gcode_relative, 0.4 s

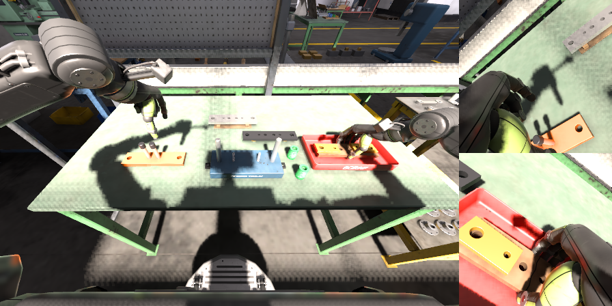R 490 -430 27, -1 13 -99, 100 7 0, 51, tips 16 16 124, 21 83 125, 4 82 126, -12 81 121, -27 78 109. L 449 192 173, 0 0 -100, -100 -1 0, 49, tips 15 -3 124, 15 -91 125, 6 -44 74, -10 -40 66, -21 -39 60. Base. Head 0 48. Camera 102 -3 437, 67 0 -74, 0 -100 0

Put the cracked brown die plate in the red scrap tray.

T1 G91 G1 X-0.3 Y0.0 Z-4.1 A0.0 B0.0 C0.0 S36.7
